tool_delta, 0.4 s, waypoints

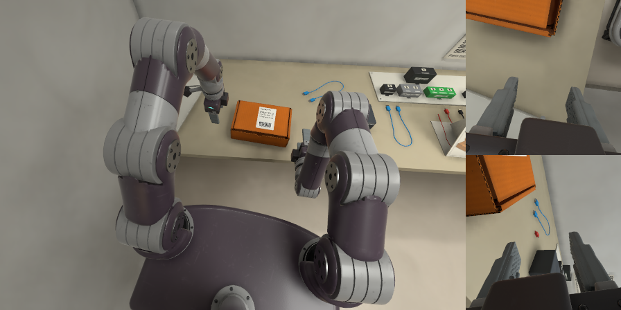R 268 690 447, 17 25 95, 5 -97 25, 60. L -59 642 534, 3 99 14, -19 14 -97, 60. Base. Camera 827, 0 88 48, 100 0 0

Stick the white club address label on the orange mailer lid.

R500500500500500501500 L496502499499499500500 B500500500
